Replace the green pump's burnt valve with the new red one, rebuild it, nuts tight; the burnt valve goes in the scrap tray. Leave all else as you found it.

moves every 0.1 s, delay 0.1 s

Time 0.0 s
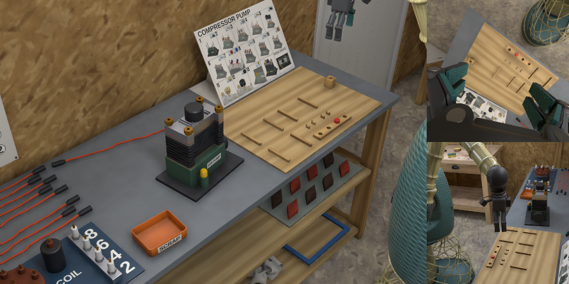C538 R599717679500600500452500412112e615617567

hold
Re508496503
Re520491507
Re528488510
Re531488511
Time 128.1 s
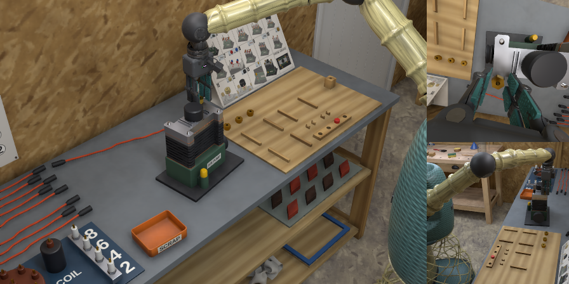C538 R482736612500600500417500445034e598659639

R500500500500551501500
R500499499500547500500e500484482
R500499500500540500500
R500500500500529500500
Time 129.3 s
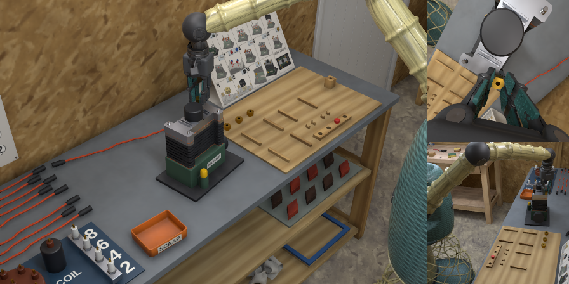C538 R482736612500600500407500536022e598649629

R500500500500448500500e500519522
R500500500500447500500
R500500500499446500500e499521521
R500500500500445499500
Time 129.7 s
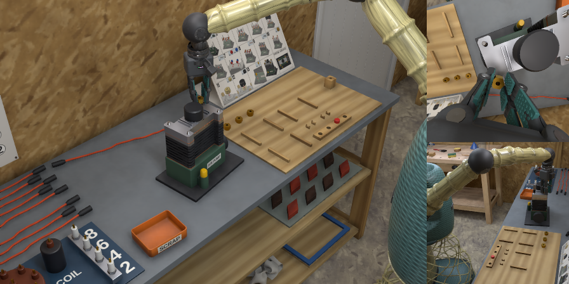C538 R482736612500600500407500463022e598656637

R500500500500446500500e498520517
R500500500500446500500
R500500500500446500500e498519515
R500501500500446500500
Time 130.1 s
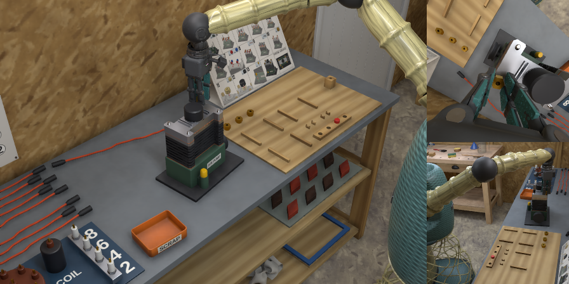C538 R482736612500600500465500406022e598664644

R500501500499446499500e497518512
R500501500500447499500e497519511
R500501500500449500500
R500501500499449500500e498516509
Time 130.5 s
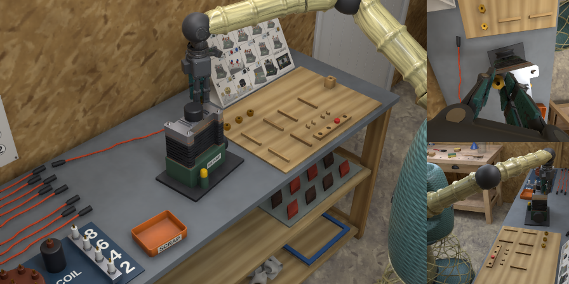C538 R482736612500600500544500410022e597672650

R500501500500448500500e497517509
R500501500500448500500
R500501500500449499500e497515507
R500501500500449499500
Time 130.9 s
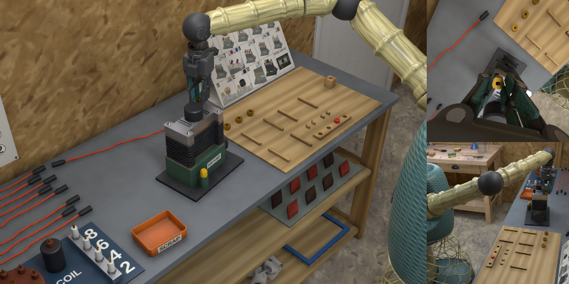C538 R482736612499600500595501468022e596678653

R500501500499449499500e497515506
R500501500500448500500
R500501500500448500500e498513505
R500501500500449499500
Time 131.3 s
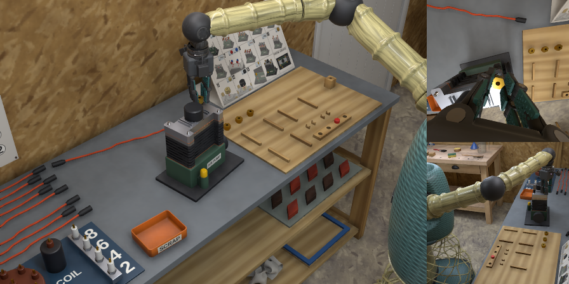C538 R482736612499600500590500544022e595684656

R500501500500449499500e497513504
R500501500500452500500
R500501500500456500500e497511503
R500501500500464500500
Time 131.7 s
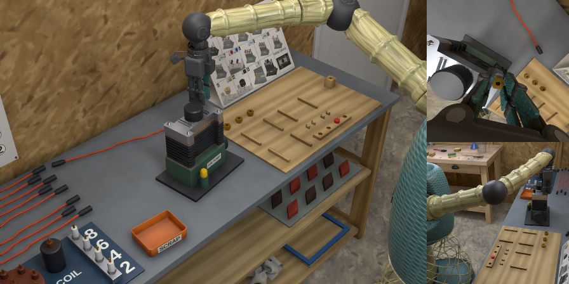C538 R482736612500600500534500594022e594689657

R500501500500474500512
R500501500500486500500
R500501500500495499500
hold
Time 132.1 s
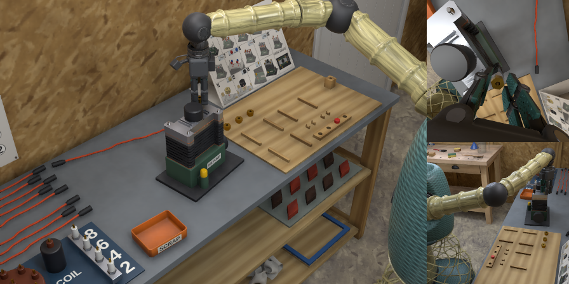C538 R482736612499600500494500600035e593691658

R500499499500500500500
hold
hold
hold
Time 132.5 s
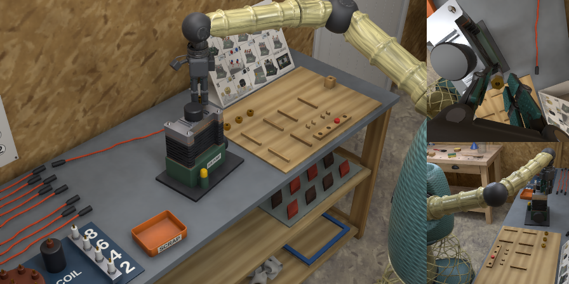C538 R482736612500600500493500600034e593691658

R500500499
hold
hold
R500500499
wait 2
R500499499500515500500e500500500
R500499499500532500500
R500500500500542500500e502492498
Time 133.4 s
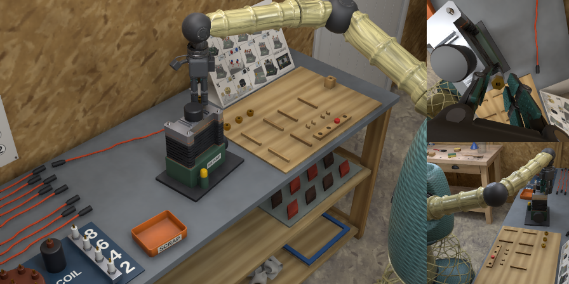C538 R482736612500600500502500600034e593691658

R500500500500547501500
R500500500500550500500e503490497
R500499500500552500500
R500500499500552500500e502489496
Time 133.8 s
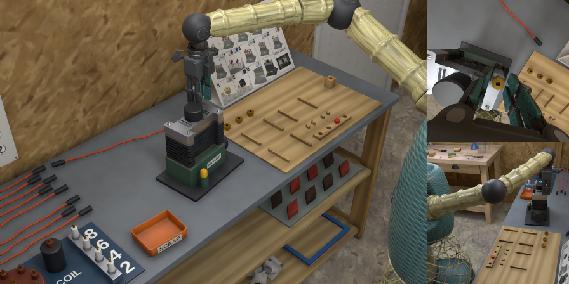C538 R482736612500600500566500575034e594687657

R501499499501552500500
R500499499501553500500e502488495
R500499499500553501500
R500500500500552500500e503488495
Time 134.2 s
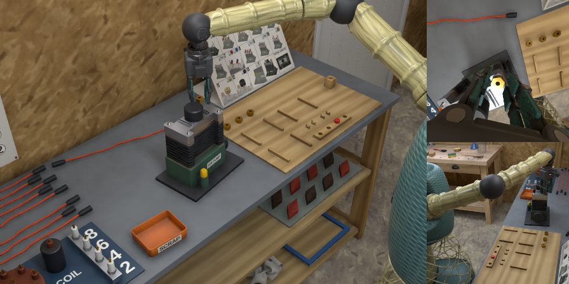C538 R482736612500600500600500505034e595682654

R500500500500552500500
R499500499500552500500e502486492
R500499499500552500500e503487493
R501499500500553500500
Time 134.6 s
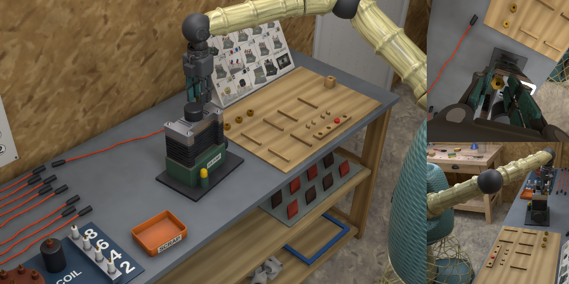C538 R482736612500600500573500432034e596675651

R501499500500553500500e503484491
R500499499501552500500
R500500500501552500500e502485490
R500499500500552501500
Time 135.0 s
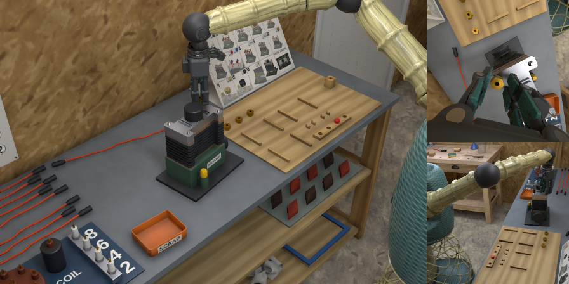C538 R482737612500600500502500400034e597668647

R500500500500553501500e502484488
R500499499500554500500
R500499499500554500500e501482484
R500499500500555500500
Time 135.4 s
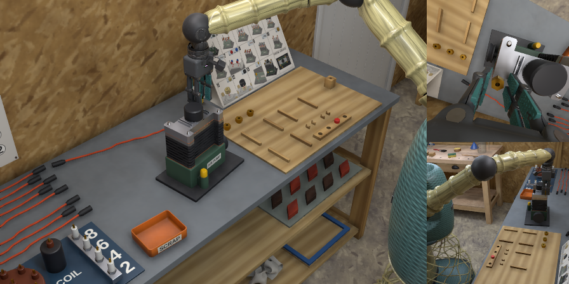C538 R482737612500600500428500430034e598661641

R500499500500554500500e501482482
R500499499500550500500
R500500499500544500500e500485483
R501500500500535500500
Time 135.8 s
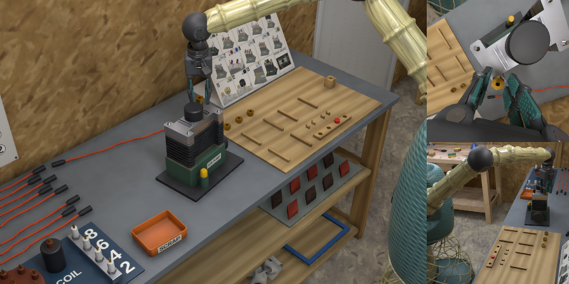C538 R482736612500600500400500503034e598653633

R500500500500524501466e501492491
R500499500501512500500
R500499500
R500499499500500500500
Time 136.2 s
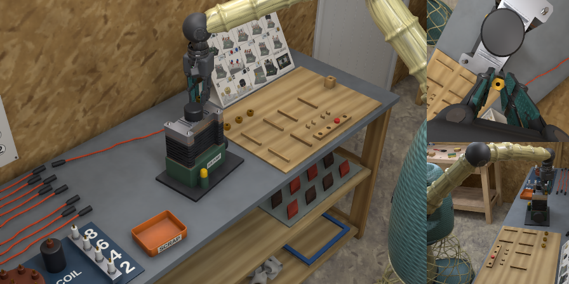C538 R482737612500600500409500541023e598649629

R500499499500496500500
R500499499500483500500
R501499499500468500500e501512516
R501499499500456500500
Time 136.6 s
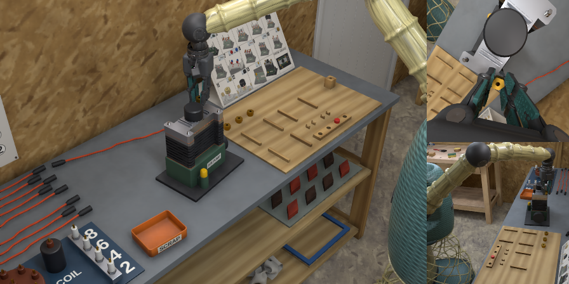C538 R482737612500600500405500531022e598650630

R501499499499448500500e500519522
R500499499499445500500
R500499499499445499500e499521520
R500499499500445499500
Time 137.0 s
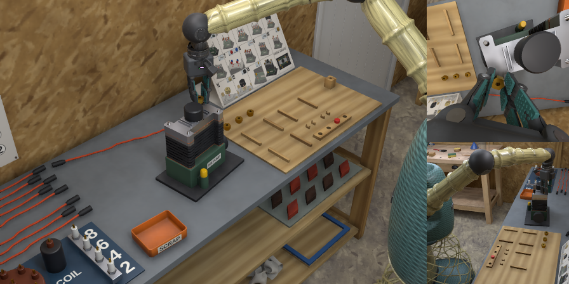C538 R482737612499600500409500459022e598657638

R500499499499445500500e499520518
R500499499499445500500
R500500499499446499500e498520514
R500500499500447500500
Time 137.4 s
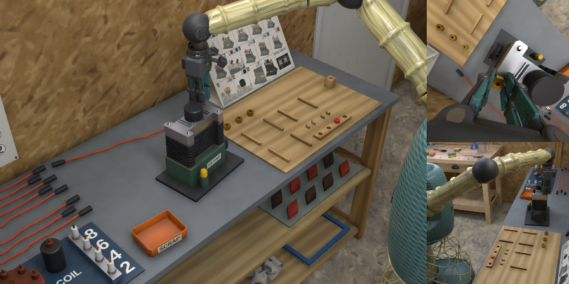C538 R482736612500600500470500405022e598665645

R500500499500448500500e498518512
R500500499500448500500
R500500499500447499500e497517509
R500500499500447499500
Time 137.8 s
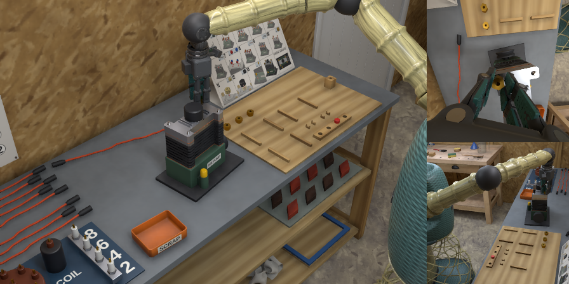C538 R482736612499600500548501412022e597673650

R500500499499448500500e498515508
R500500499499448500500e498517509
R500500499499447500500
R500500499499447500500e497514506
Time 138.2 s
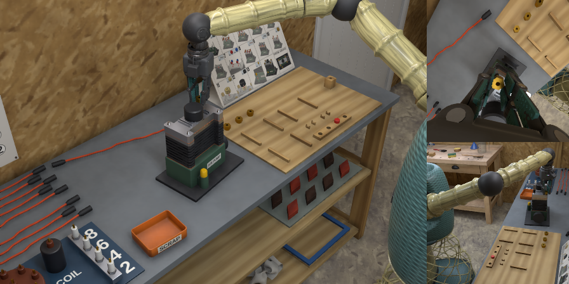C538 R482736612500600500596500473022e596679654

R500500499500448499500e496517506
R500500499500448499500
R500500499500448500500e497512504
R500500499500449500500
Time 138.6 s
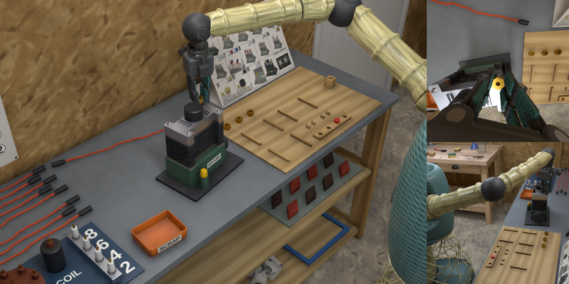C538 R482736612500600500586500550022e595685656

R500500499499450499500e497512503
R500500499500453499500
R500500499500458500500e497510503
R500500499500467500500
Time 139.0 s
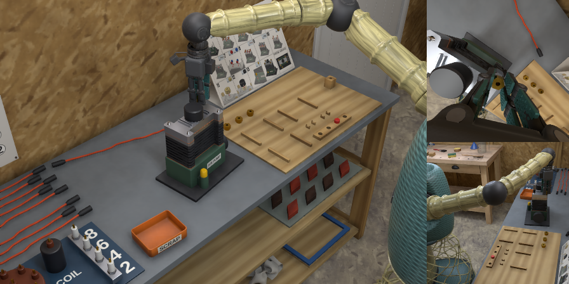C538 R482736612500600500528500596022e594690657

R500500499500478500512
R500500499500490500500
hold
hold
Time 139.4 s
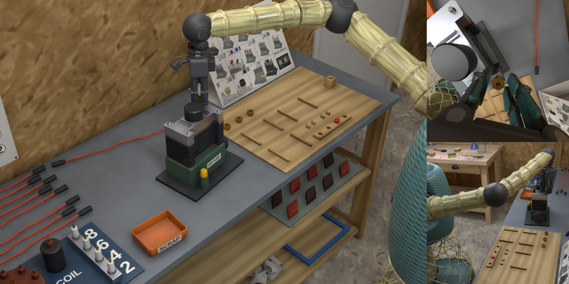C538 R482736612499600500493500600034e593692658

hold
hold
R500500500500514500500e500500500
R500500500500530500500
R500500500500541500500e501491497
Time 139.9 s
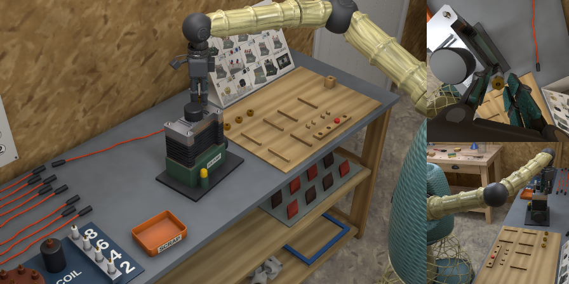C538 R482736612500600500508500600034e593692658

R500499499500547500500e502491497
R500500499500549500500
R500499500500550500500e503490497
R500499500500551501500
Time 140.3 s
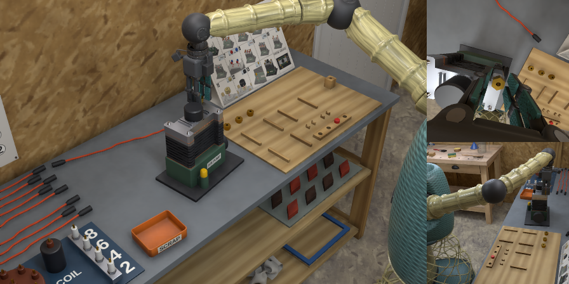C538 R482736612500600500572500570034e594687656

R500500499500552501500e503489497
R501499499500552500500
R500500499500552500500e502488495
R500499500500553500500
